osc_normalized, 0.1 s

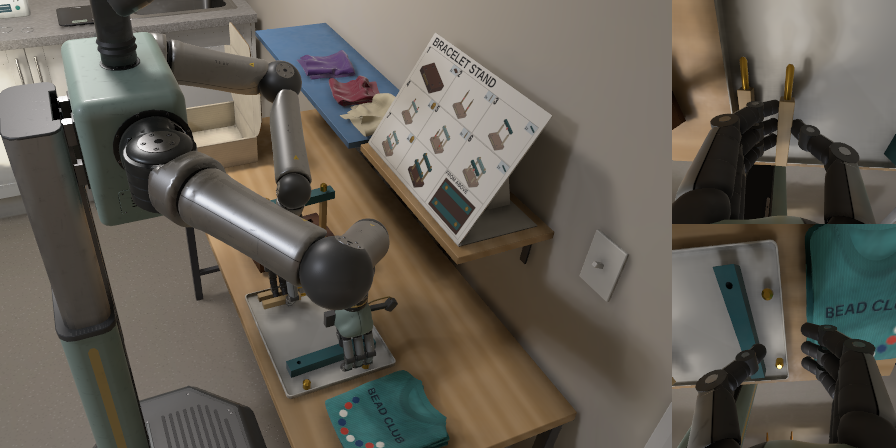R 379 -334 101, 0 0 -100, -1 -100 0, 40, tips 0 -30 145, 23 28 147, 0 28 146, -23 28 147. L 333 -75 42, 0 0 -100, -1 -100 0, 10, tips 0 15 144, 23 -13 146, 0 -13 146, -23 -13 146. Base. Camera -17 -1105 1113, 33 72 -61, 92 -39 3

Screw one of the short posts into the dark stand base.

[0.000, 0.000, 0.000, 0.000, 0.000, 0.000, 0.37, 0.000, 0.000, 0.000, 0.000, 0.000, 0.000, 0.000, 0.000, 0.000, 0.000, 0.000, 0.000, 0.002, -0.005, 0.028, 0.000, 0.000, 0.000, 1.00, 0.000, 0.000, 0.000, 0.000, 0.000, 0.000, 0.000, 0.000, 0.000, 0.000, 0.000, 0.000, 0.000, 0.000, 0.000]
